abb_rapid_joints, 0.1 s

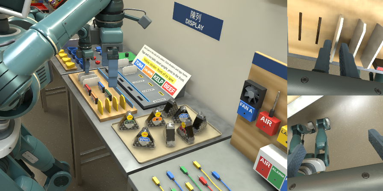R joints 164 59 -125 100 -50 115 -141, 324 -331 412, 0 0 -100, 0 -100 0, 110. L joints 80 94 -87 126 86 -85 48, 310 395 78, -1 1 -100, 27 -96 -1, 16. Torso joints 392. Base. Camera 229 -979 725, 24 83 -50, 97 -25 7
T_ROB_R: MoveAbsJ [164.1,59.1,-124.5,100.4,-50.0,115.3,-140.9], vmax, fine, tool0;
T_ROB_R: g_MoveTo 110.0;
T_ROB_L: MoveAbsJ [80.4,93.6,-87.3,126.4,86.3,-84.6,48.4], vmax, fine, tool0;
T_ROB_L: g_MoveTo 16.0;
Set_torso [392.0];
Set_base [0.0,0.0,0.0];

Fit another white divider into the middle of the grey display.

T_ROB_L: MoveAbsJ [78.4,93.2,-88.8,126.0,84.3,-81.6,48.6], vmax, fine, tool0;
